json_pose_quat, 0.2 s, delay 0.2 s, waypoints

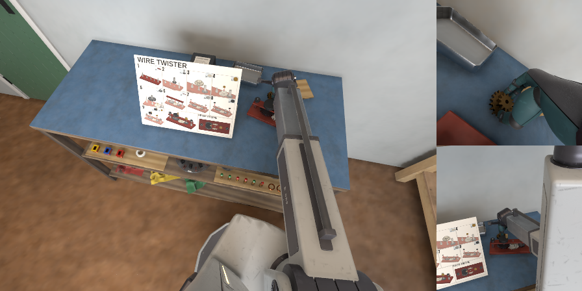R 736 369 864, 0 0 -100, 98 18 0, 35, tips 15 20 123, 24 71 123, 6 69 123, -9 30 75, -17 31 65. Base. Head 34 63. Camera 6 208 1663, 37 26 -89, 57 -82 0
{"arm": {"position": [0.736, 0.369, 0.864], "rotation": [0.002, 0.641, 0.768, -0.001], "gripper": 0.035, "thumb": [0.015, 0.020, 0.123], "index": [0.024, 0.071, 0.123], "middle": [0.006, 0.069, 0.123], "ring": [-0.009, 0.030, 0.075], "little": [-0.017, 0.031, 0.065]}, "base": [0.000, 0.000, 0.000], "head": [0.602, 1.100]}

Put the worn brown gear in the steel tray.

{"arm": {"position": [0.740, 0.387, 0.887], "rotation": [0.001, 0.642, 0.767, -0.002], "gripper": 0.017, "thumb": [0.016, 0.040, 0.117], "index": [0.023, 0.062, 0.121], "middle": [0.006, 0.062, 0.121], "ring": [-0.009, 0.028, 0.068], "little": [-0.016, 0.031, 0.059]}, "base": [0.000, 0.000, -0.001], "head": [0.594, 1.096]}
